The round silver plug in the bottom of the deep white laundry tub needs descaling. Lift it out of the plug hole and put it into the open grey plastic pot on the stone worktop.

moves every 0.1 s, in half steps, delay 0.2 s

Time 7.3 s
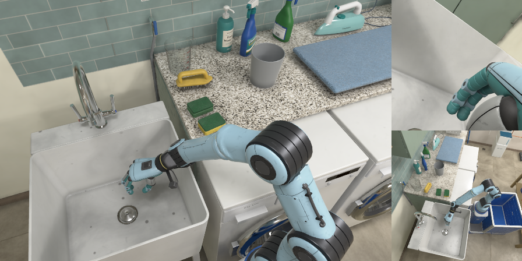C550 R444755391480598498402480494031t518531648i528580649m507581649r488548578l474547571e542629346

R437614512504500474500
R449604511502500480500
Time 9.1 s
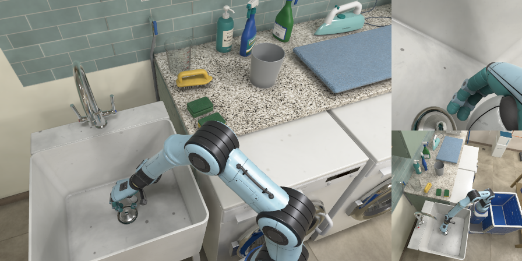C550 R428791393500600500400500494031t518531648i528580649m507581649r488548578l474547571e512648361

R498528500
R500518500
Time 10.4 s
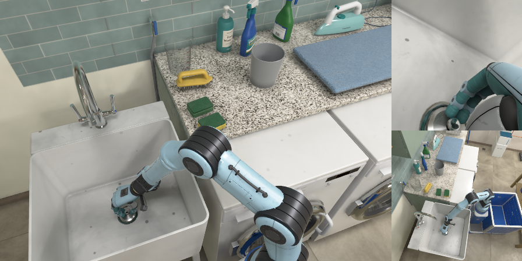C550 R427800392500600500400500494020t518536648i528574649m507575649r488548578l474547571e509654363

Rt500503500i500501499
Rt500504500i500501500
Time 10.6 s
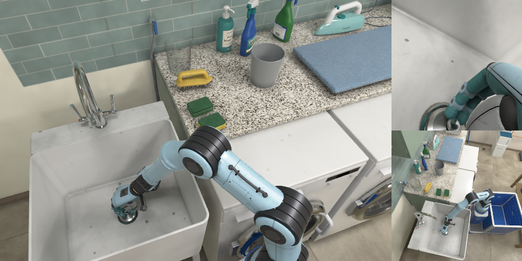C550 R427800392500600500400500494017t518538648i528572650m508573650r488548578l474547571e509654363

Rt500506500
Rt500501500m500499500
Rt501512496i499494498m500493498r500500498l501500498
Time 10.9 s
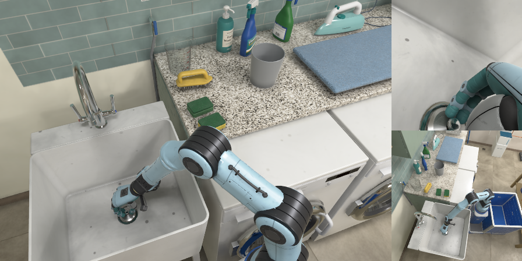C550 R427800392500600500400500494017t518540648i528574649m508575649r488548578l474547571e509654363

Rt502524490i498488496m499488495r500500496l501501497
Rt503530486i497485494m499485493
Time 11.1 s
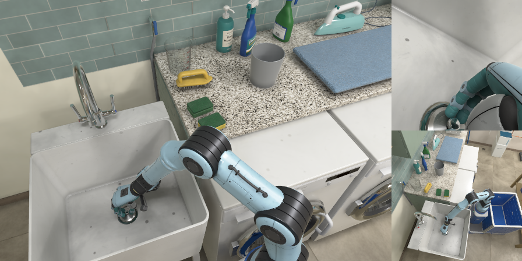C550 R427800392500600500400500494014t518542648i528573649m508574649r488548578l474547570e509654363

Rt503529487i498487495r500500496l501501497
Rt503529488i498486495m500485494r500500497l501501497
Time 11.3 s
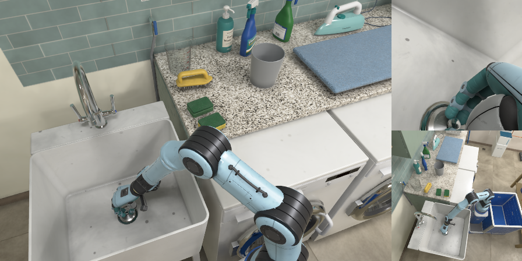C550 R427800392500600500400500494012t518543648i528571649m507573649r488548576l475547568e509654363

Rr500500497
Rr500501497l500500497
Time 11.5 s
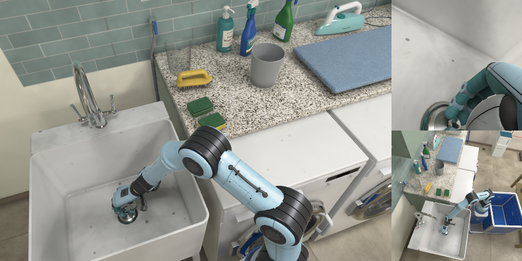C550 R427800392500600500400500494011t519543647i528571648m507573648r488548574l475548567e509654363

Rt502530487r500501497l500500497
hold
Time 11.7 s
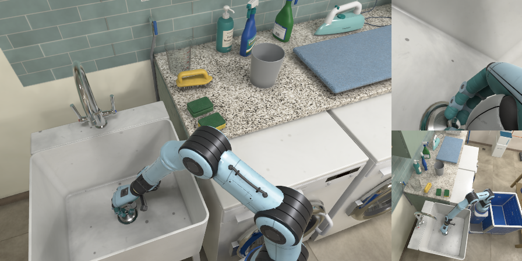C550 R427800392500600500400500494011t519543647i529570648m508573649r488548572l475548565e509654363

Ri497488495r500501497l500501498
hold
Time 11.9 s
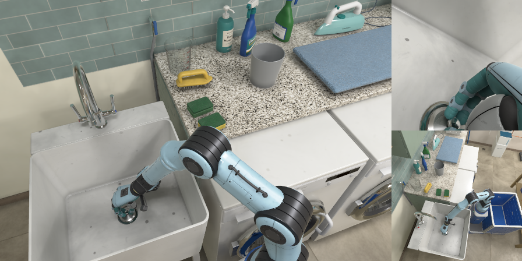C550 R427800392500600500400500494011t519543647i529570648m508573649r488548570l475548563e509654363

R500494500
R500488500r499502499l500501499
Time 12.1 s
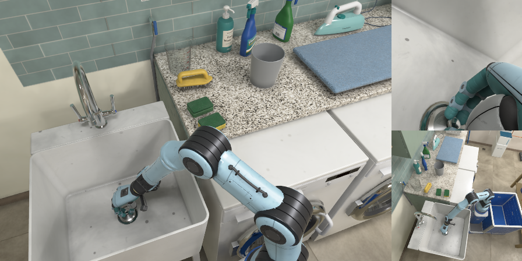C550 R427800392500600500400500494011t519543647i529570648m508573649r488549568l474549562e509654363

R500472502
R502452502
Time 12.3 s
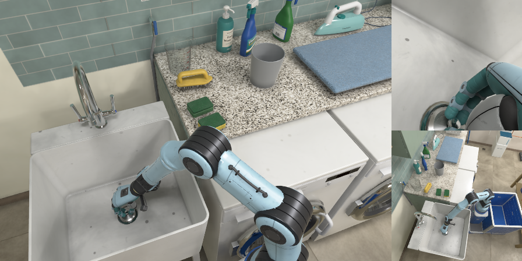C550 R427800392500600500400500494011t519543647i529571648m508573649r488550567l474549561e509654362

R507424505
R513402507
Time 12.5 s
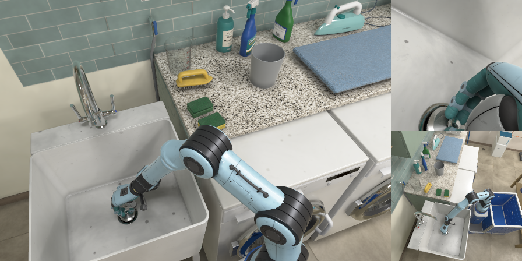C550 R427798392500600500400500494011t519543647i529571648m508573649r488551567l474550561e509653362

R517382513500502502500
R524374518500504504500
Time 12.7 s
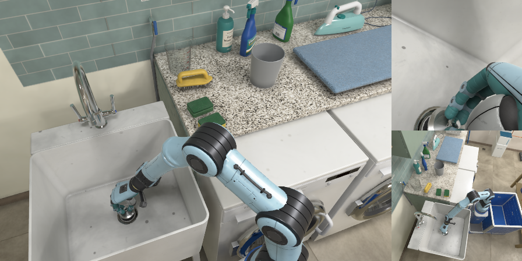C550 R428791392500600500400500494011t519543647i529571648m508573649r488551567l474550561e511649361

R532372523499508510500
R539372527499510516500e585434464
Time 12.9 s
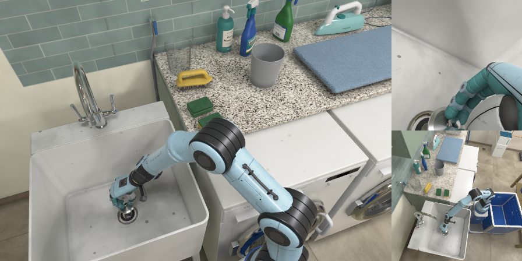C550 R430778394498600500400498495011t519543647i529571648m508573649r488551567l474550561e519639357

R545374530498512522500t502529488m499484493r500501499
R549376534500512526500
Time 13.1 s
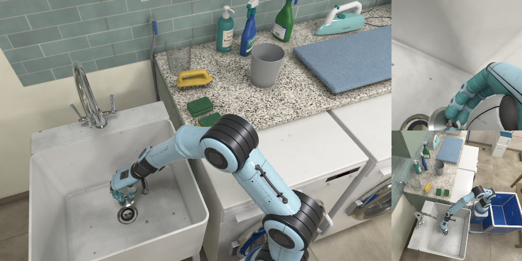C550 R432770395496600500400496497011t519543647i529571648m508573649r488551567l474550561e522636356

R556380537501514528500
R560384541501516530500
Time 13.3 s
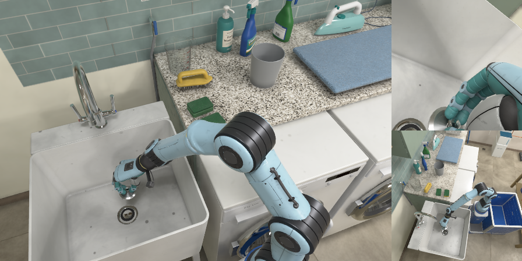C550 R436756399486599500401486502011t519543647i529571648m508573649r488551567l474550561e535629350

R562388543501520532500
R566390546503522532500
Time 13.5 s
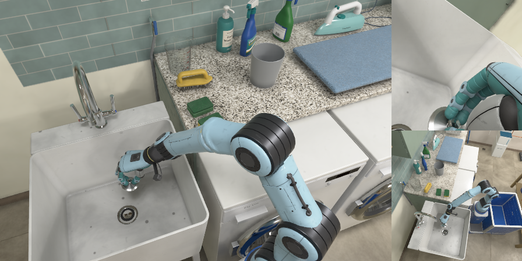C550 R441745402477597501403477506011t519543647i529571648m508573649r488551566l474550561e543626346

R571394548505522530500
R573398552507524530500
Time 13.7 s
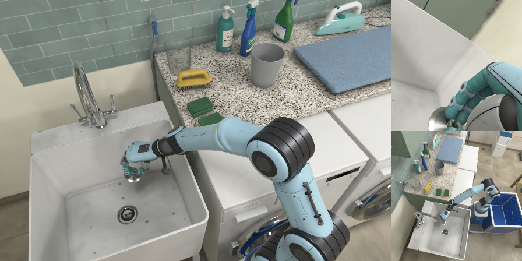C550 R446736406468595504406468512011t519543647i529571648m508573649r488551566l474550561e551625340

R577402553507524530500
R579406555507524528500e551492441
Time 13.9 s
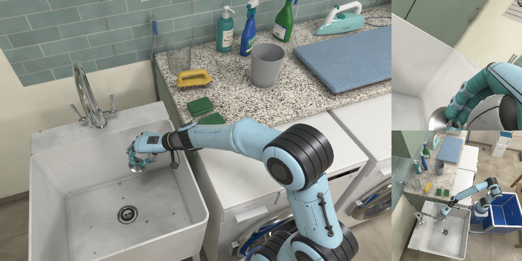C550 R451729410462592507409461516011t519543647i529571648m508573649r488551566l474550561e554624338

R581410557508524523500e541490446
R582414559506524518500
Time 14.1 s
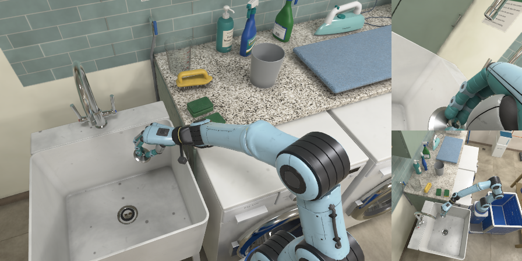C550 R457720414454588511415453522011t519543647i529571648m508573649r488551566l474550561e560624332

R584416561505524510500
R586420565502524504500
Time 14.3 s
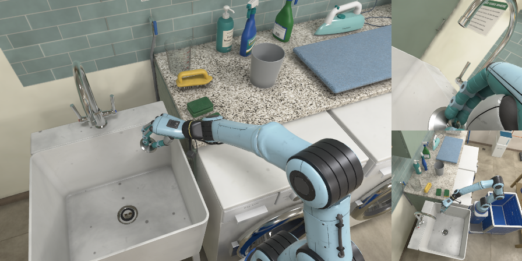C550 R464712420449584517420446527011t519543647i529571648m508573649r488551566l474550561e564623327

R588424566502524502500
R591428570500524500500
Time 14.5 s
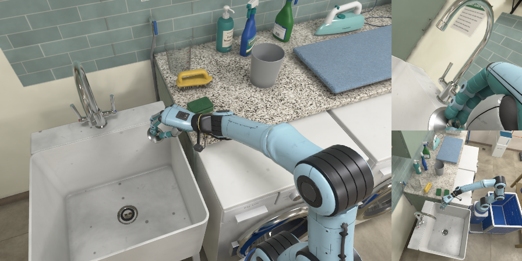C550 R471705425448582521424443532011t519543647i529571648m508573649r488551566l474550561e567622323

R591432572500524498500i497488496m498484492
R593434572500524498500
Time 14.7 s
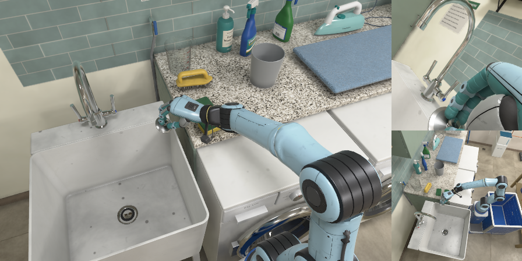C550 R479698431448582525427443537011t519543647i529571648m508573649r488551566l474550561e568621319

R595438574500524498500
R597442574502524500500
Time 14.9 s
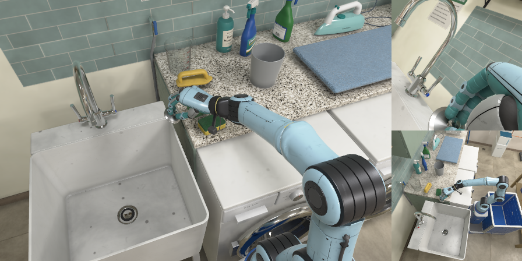C550 R487692437450582528429443542011t518544647i528571649m507573649r488551566l474550561e569620317

R597446578502526500500
R597450578502526500500
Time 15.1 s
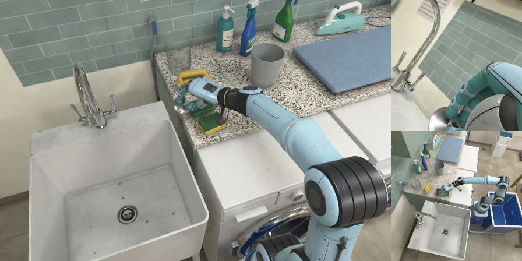C550 R498685445453582533433443548010t519544647i528572649m506573649r488551566l474550561e568619315

R600454579500526498500
R602458579500524498500
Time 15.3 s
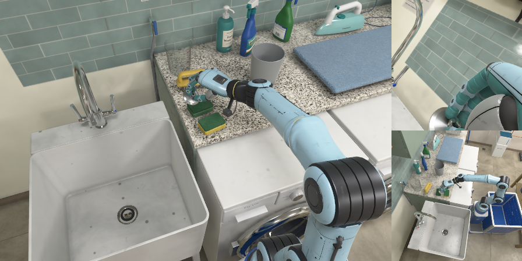C550 R504682450454582536436442551010t519544647i528572649m506573649r488551566l474550561e568619315

R602462579500524498500
R602462579500524498500
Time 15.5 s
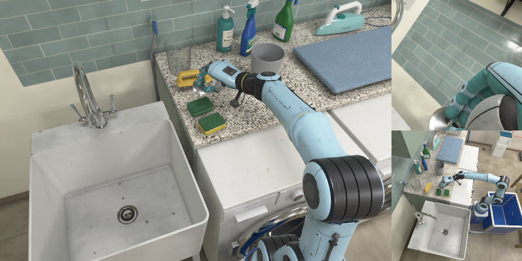C550 R513678457457582539440442556010t519544647i528572649m506573649r488551566l474550561e567619316

R602466581495526494500t501528488i498486495
R602468583491526489500
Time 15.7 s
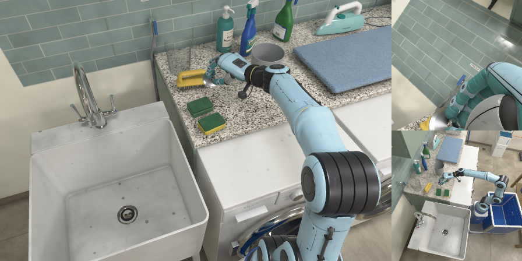C550 R522675463460582541444442560010t519544647i528572649m506573649r488551566l474550561e567618319

R602472587484524483500
R602474587478522480500
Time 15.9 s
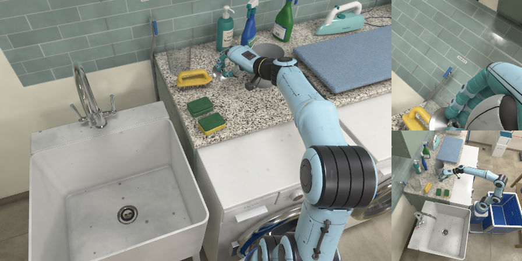C550 R531672470464583543448444564010t518544647i528571649m506573649r488551566l474550561e567618322

R602476589472520476500
R602480589470518477500
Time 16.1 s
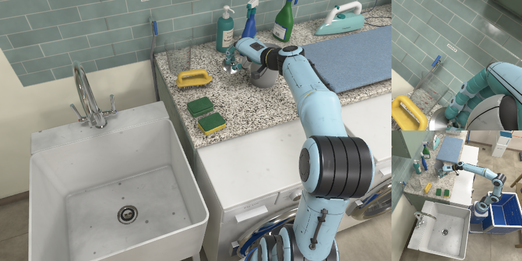C550 R542669479473588539450452572010t518544647i528571649m506573649r488551566l474550561e567616330

R605482591468516477500
R605488591468514477500
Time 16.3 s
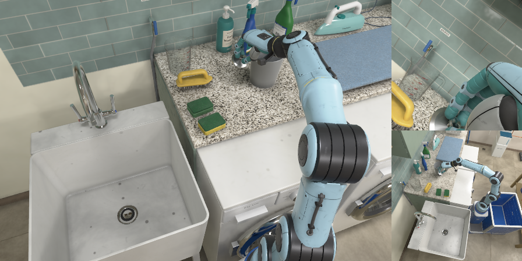C550 R551667486481593532451462579010t517544647i528571649m506573649r488551566l474550561e569616338

R602492589470512477500
R598498586472510478500
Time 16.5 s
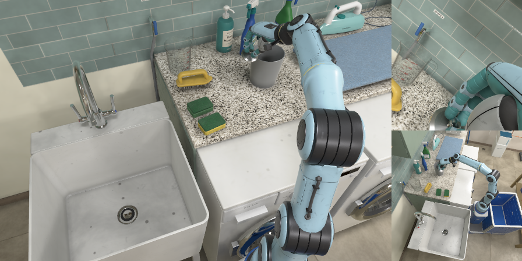C550 R558666492486596526452471583010t517544647i528571649m506573649r488551566l474550561e570616344

R589502574478506484500
R578504563485504489500
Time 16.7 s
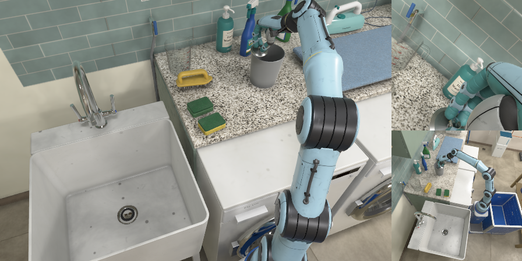C550 R570666501495599515454484587010t517544647i528571649m506573649r488551566l474550561e573620360

R561506549491502495500
R545508536496502496500
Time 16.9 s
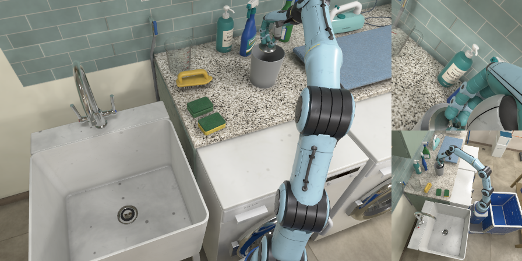C550 R577666506498600509454491588010t517544647i528571649m506573649r488551566l474550561e576623370

R528506524
R513502511
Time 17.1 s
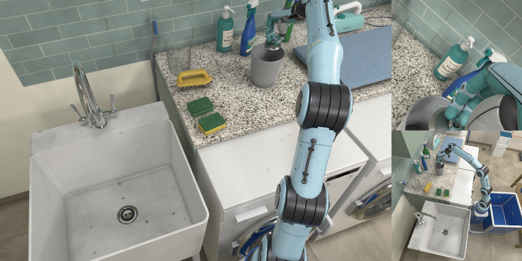C550 R582667510499600507455493589010t517544647i528571649m506573649r488552566l474550561e578625375

hold
hold
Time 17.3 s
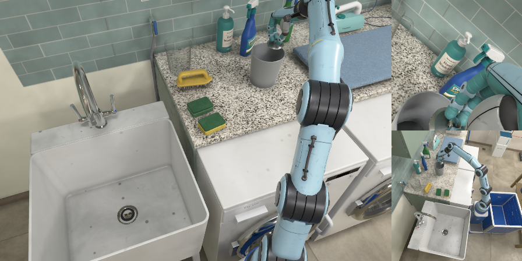C550 R584667511500600507455494589010t517544647i528571649m506573649r488551566l474550561e579626377

hold
R498502500
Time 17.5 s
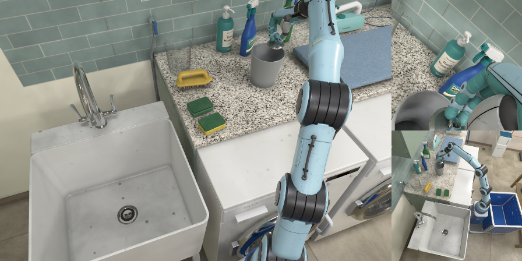C550 R584667511500600507455493589010t517544647i528571649m506573649r488552566l474550561e579626376

R490508503
R482518504498500498500
R474534506493500495500
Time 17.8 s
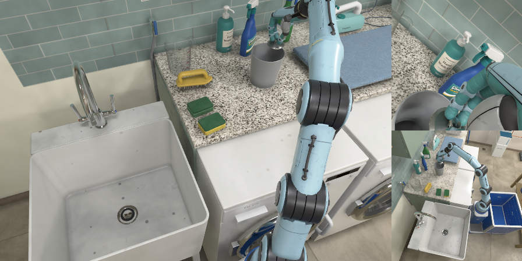C550 R584667511500600507455493589010t517544647i528571649m506573649r488551566l474550561e578626376

R472550507489500493500
R476566506485500489500m501483492
